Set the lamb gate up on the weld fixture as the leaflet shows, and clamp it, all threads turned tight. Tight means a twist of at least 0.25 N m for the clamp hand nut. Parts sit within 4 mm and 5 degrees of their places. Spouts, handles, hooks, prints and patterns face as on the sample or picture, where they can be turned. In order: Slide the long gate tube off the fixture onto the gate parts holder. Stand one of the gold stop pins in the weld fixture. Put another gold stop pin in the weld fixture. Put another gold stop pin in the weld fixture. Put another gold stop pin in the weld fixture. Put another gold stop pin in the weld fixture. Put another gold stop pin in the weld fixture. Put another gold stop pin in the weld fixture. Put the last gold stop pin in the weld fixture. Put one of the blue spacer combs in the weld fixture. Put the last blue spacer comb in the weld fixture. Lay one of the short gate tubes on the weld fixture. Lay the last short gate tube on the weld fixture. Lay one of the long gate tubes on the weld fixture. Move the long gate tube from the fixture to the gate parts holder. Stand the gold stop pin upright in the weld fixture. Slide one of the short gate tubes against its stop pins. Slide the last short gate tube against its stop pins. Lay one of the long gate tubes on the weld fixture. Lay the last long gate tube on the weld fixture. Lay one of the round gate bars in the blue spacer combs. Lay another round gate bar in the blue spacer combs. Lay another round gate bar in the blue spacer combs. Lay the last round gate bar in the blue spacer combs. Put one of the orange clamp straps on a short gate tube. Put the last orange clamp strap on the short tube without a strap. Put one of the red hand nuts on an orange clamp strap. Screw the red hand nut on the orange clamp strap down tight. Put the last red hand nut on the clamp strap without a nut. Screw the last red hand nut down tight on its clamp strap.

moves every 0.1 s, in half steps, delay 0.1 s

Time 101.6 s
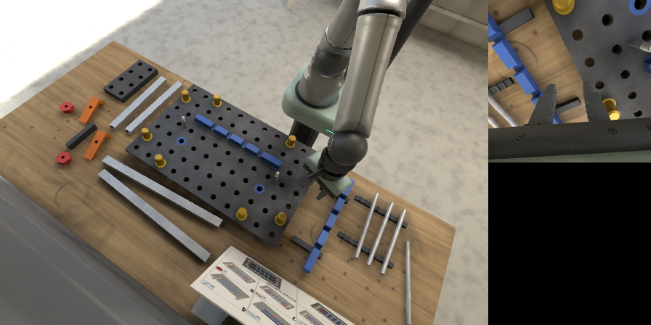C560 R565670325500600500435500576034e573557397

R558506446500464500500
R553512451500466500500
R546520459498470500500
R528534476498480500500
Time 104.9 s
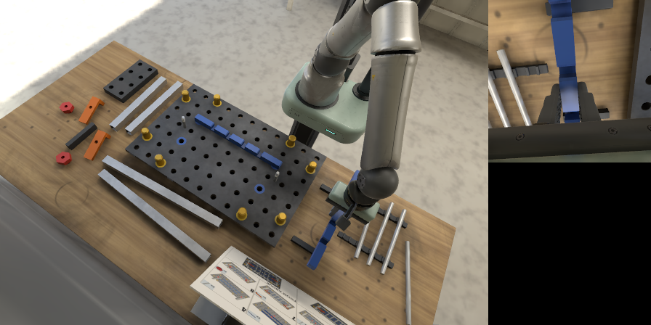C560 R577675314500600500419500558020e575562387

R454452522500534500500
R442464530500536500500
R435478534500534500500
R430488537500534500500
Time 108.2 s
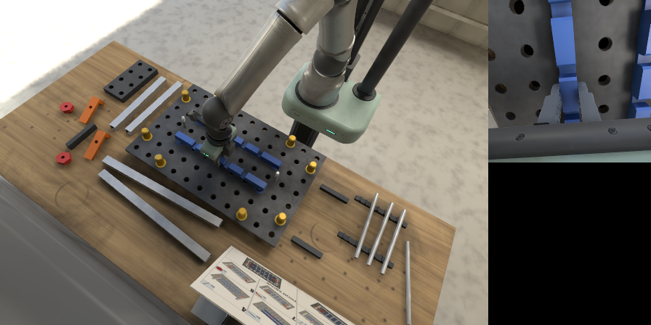C560 R494684357501600501554499584020e549564395

R502514500
R500514500
R500508500
hold
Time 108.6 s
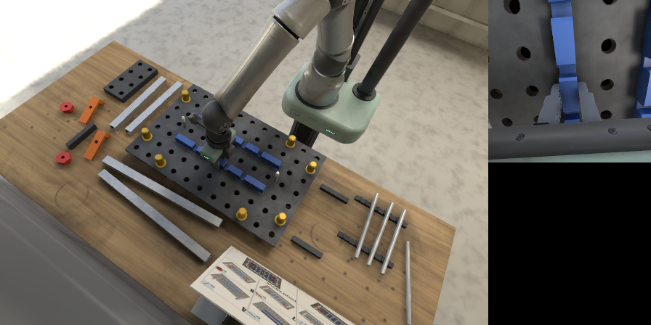C560 R494686357500600501554499584020e548565393

hold
R502502500500500500510
hold
hold
hold
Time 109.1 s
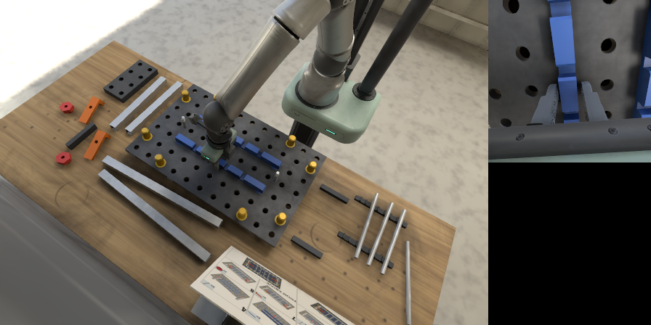C560 R494687357500600501554499584030e548565393

R500494500
R500472500
R500446500
R498430500
R495426503500498500500
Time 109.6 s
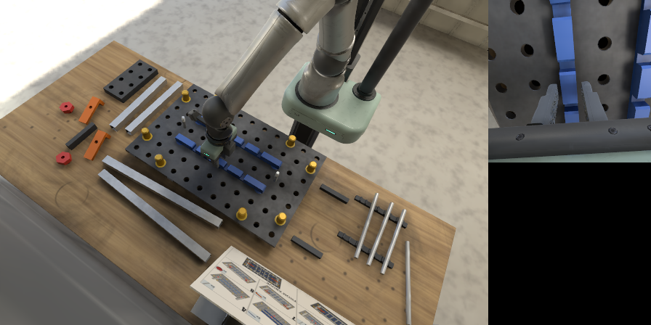C560 R494678357500600501554499584030e552562398

R487440511500490500500
R478462524500478498509
R465482535500470498500
R455494545500466500500
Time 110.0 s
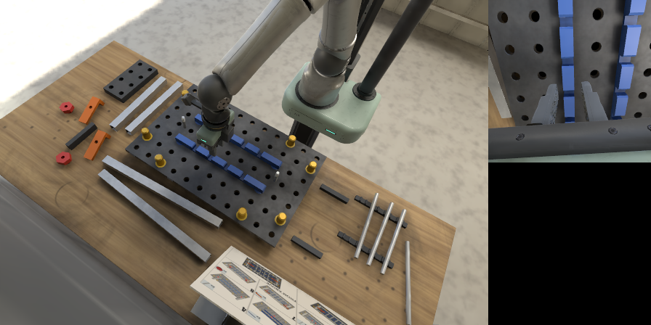C560 R490667360501600501544499590039e553559403

R452502548500466500500
R452506548500466500500
R452506548500464500500
R452506548500464500500
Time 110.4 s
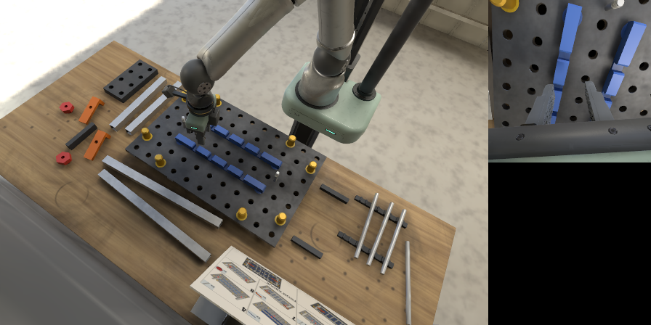C560 R480667371500600501518499598039e547560406

R452504548500464500500
R452504548500464500500
R454506549500464500500
R452506548500464500500
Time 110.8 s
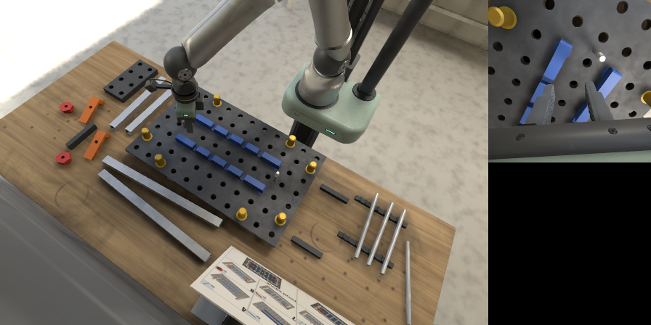C560 R469669382501600501490500600039e540562410

R452504548500464500500
R452504548500466502500e467512527
R454504549500466502500
R454504549500464500500
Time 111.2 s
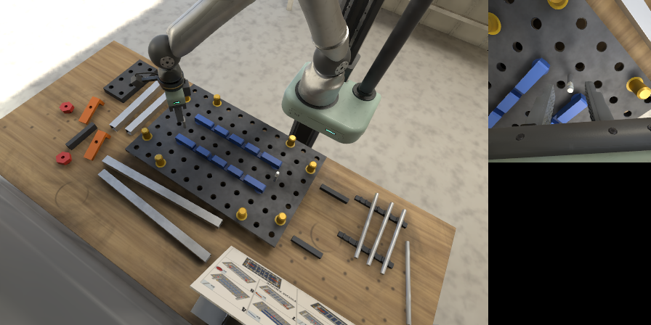C560 R459670393500600500464500593039e533565415

R452506546500464500500
R452506548500464500500
R452504548500464500500
R452504548500464500500
